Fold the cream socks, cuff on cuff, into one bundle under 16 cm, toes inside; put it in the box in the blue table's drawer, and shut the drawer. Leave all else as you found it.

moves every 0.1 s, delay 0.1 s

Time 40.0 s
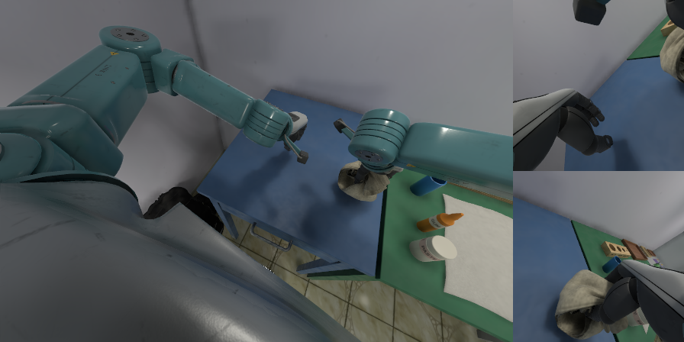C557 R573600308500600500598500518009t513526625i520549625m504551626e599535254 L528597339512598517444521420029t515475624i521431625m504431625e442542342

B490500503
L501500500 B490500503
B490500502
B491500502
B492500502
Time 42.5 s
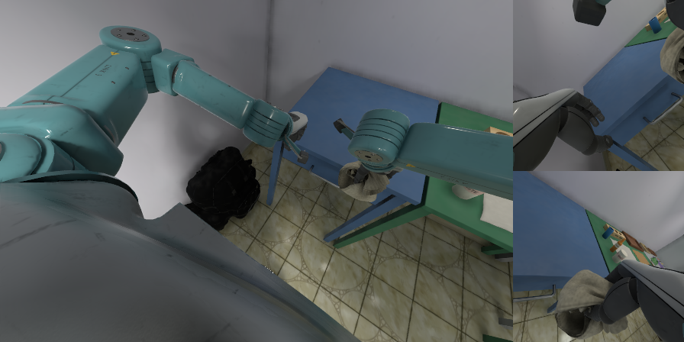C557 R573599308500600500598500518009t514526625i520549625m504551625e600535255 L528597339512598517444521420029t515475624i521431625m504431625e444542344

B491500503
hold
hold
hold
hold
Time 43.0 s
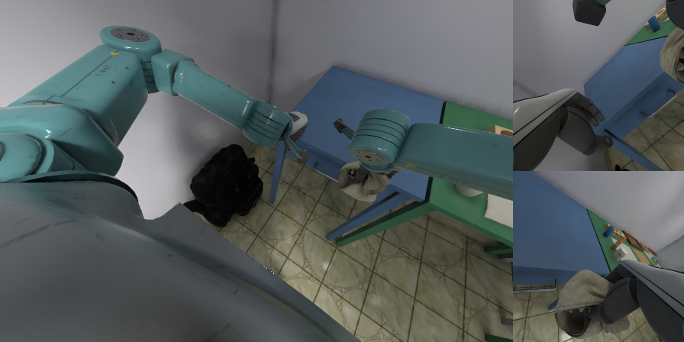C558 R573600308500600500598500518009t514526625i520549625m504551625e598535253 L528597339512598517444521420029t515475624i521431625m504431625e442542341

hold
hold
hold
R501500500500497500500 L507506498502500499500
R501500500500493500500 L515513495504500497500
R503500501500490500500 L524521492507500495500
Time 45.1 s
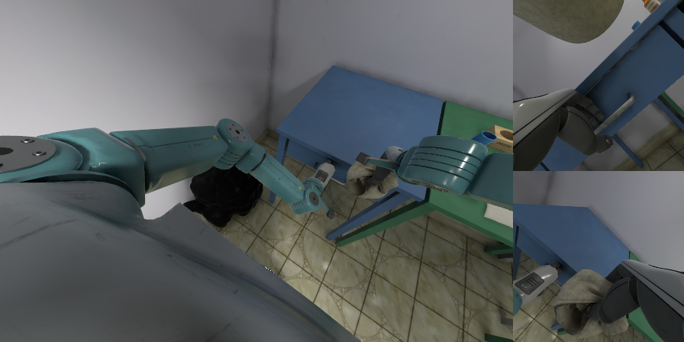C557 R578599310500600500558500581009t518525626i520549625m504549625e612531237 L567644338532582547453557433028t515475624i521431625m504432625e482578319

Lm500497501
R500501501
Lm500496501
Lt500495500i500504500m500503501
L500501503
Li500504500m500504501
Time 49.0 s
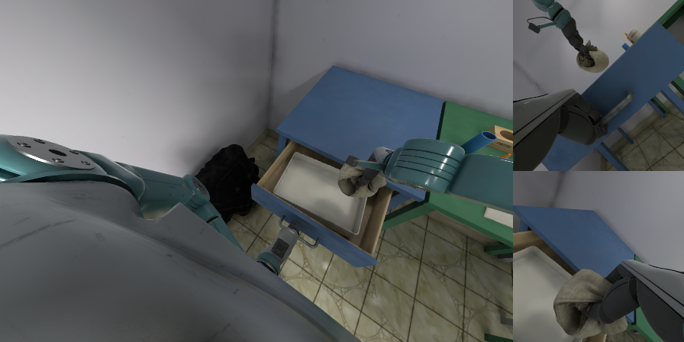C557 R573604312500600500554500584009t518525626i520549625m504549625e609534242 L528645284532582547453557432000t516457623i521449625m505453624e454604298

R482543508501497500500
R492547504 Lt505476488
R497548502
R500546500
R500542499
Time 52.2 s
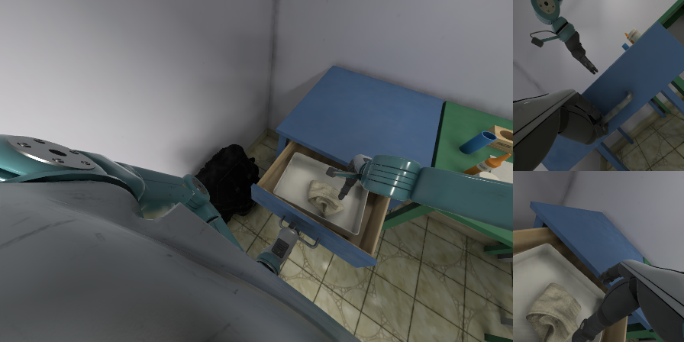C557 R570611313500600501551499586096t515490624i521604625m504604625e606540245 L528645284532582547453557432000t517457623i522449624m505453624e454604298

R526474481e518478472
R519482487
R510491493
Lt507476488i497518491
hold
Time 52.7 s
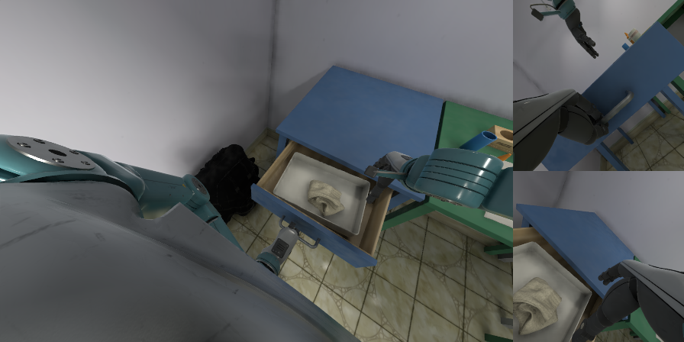C557 R579601306500600500550500586096t515490624i521604625m504604625e614531233 L528645284532582547453557432000t517456623i522449624m505453624e454604298

R500500500
Lt502477489i498517492
hold
Lt504476488i498518491
R500499501 Li497518491
Lt505476488
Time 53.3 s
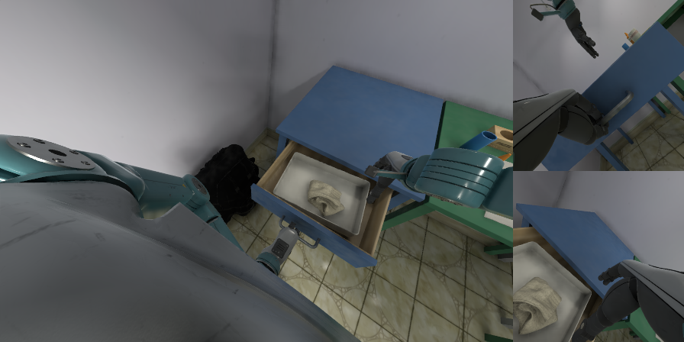C558 R579601306500600500551500586096t515490624i521604625m504604625e614531233 L528645284532582547453557432000t516457623i523449625m505453624e454604298

hold
Lt503476489i499517492
L501498500t503476488i500517492
Lt505476488
L504498504i497518491
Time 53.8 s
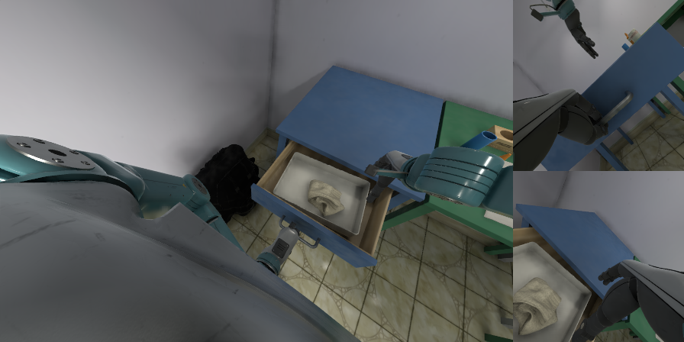C557 R579600307500600500551500586096t515490624i521604625m504604625e614530233 L529645284532582547453557433000t516457623i522449625m505453623e454604298

L509498512e496500501
L517498522t506476488e497498504
L523498531e503494511
L527498538e509491517
L529498540e512490518
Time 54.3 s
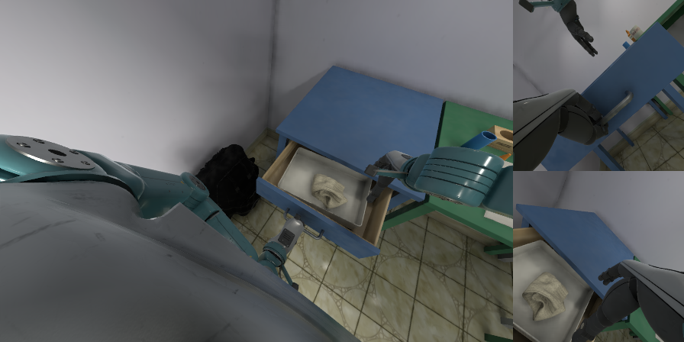C557 R579600307500600500551500586096t515490624i521604625m504604625e614530233 L535645293532582547453557433000t516457623i522449625m505454623e454603300

L528498540e513489516
L528498540e513489515
L528498540e514489513
L528498540e516489512
L528498540e517488511
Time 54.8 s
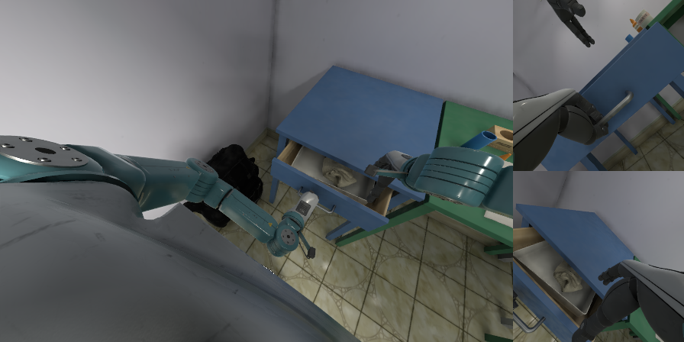C557 R579600307500600500551500586096t515490624i521604625m504604625e614530233 L549645314532582547453557433000t516457623i522449625m505454623e461598308

L527498540t502476488i498517491e518488509
L525498537e517489507
L521498531e515491505
L516498524e512493503
L511498518i499517492e509495502
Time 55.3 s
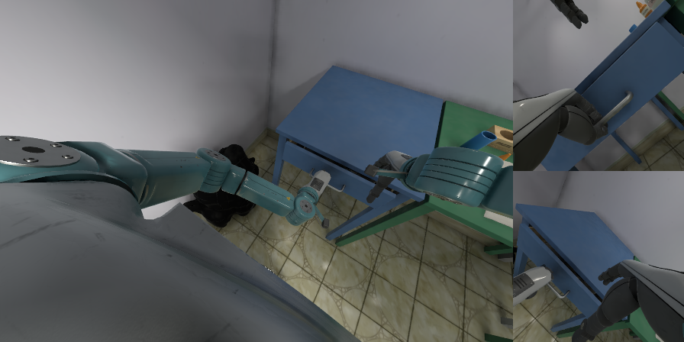C557 R579601307500600500551500586096t515490624i521604625m504604625e614531233 L563645333532582547453557433000t516457623i520449625m505454623e470592311

L508498514e507495502
L507498513
L505498510t506476488i499518491
Lt503476488i499517491
Li499516492
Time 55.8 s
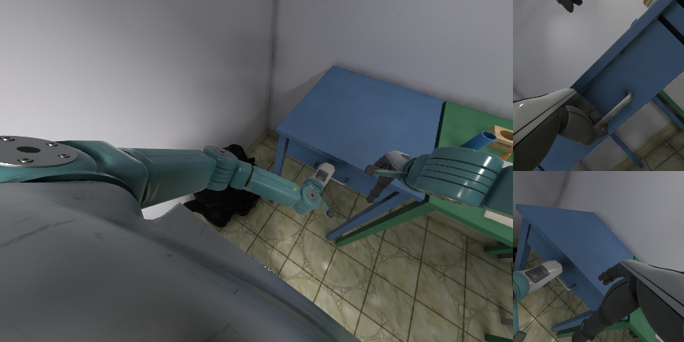C557 R579600307500600500551500586096t515490624i521604625m504604625e614530233 L568645340532582547453557433000t516458623i520450624m505455623e474590312

hold
L501497503
hold
Lt502481491i500509495m499499499
L501496503t501500498i500495499m499488502
Lt500515501i501479502m500479503
L501496502t499519501i501483502m500481503
L498494498t499517501i500484502
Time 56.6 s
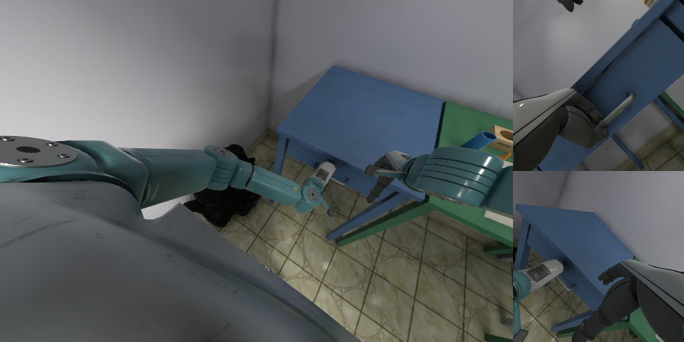C557 R579600307500600500551500586096t515490624i521604625m504604625e614530233 L568645341533582547453557433003t516464623i521445624m504447623e474590312

L497490497t500508501i500494500m499486502
L495487495t500501500i499495500m499484502
L493486492m499483502
L492479489i500499500m499484502
L491471487i500501500m500485501e489495511
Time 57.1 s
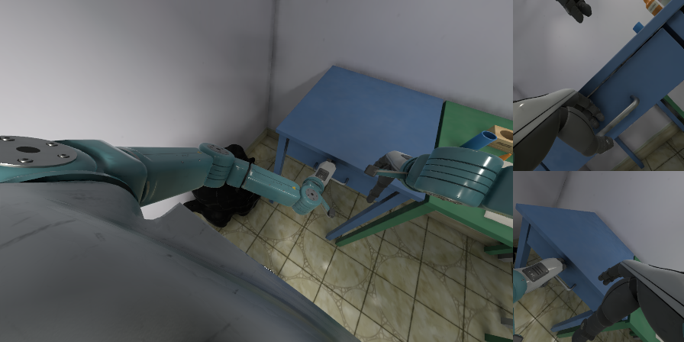C558 R579601307500600500551500586096t515490624i521604625m504604625e614530233 L566641338532582547453557432030t515477624i521429626m504435624e471590313

L489469484m500488501e489494511
L487471483m500494500e489495509
L488476484m500505500e491497506
L491482488m500509500
L495490493m500509500
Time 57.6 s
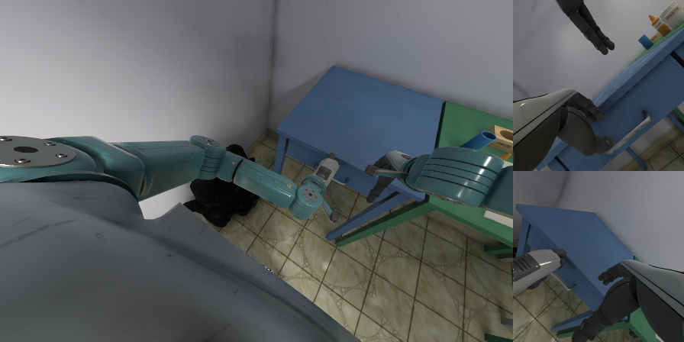C557 R579600307500600500551500586096t515490624i521604625m504604625e614531233 L561626330533582547453557433036t515476624i521430626m504421626e466588318

hold
hold
hold
hold
hold
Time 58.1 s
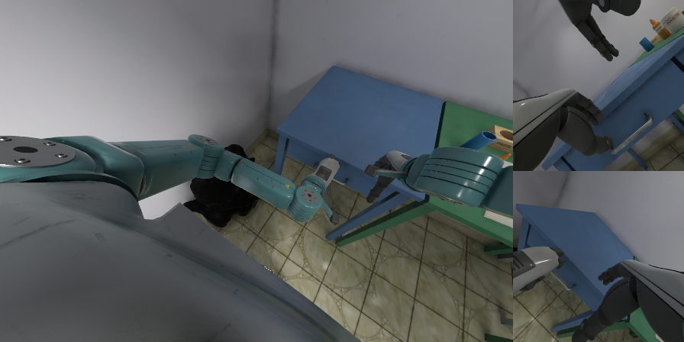C557 R579600307500600500551500586096t515490624i521604625m504604625e614530233 L560623329532582547453557433032t515476624i521430626m504429626e465588319

hold
hold
hold
hold
hold
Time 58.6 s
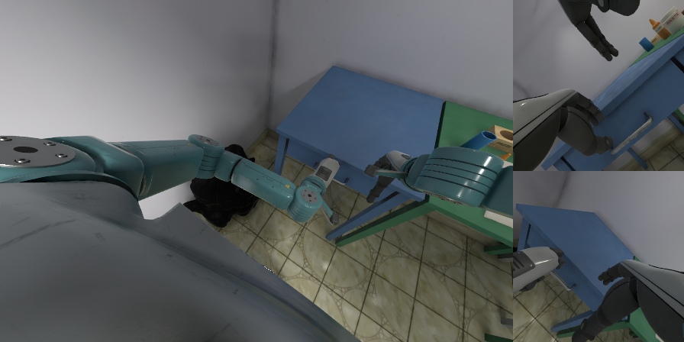C557 R579600307500600500551500586096t515490624i521604625m504604625e614530233 L560623328532582547453557433032t515476624i521430626m504430626e465588319

done
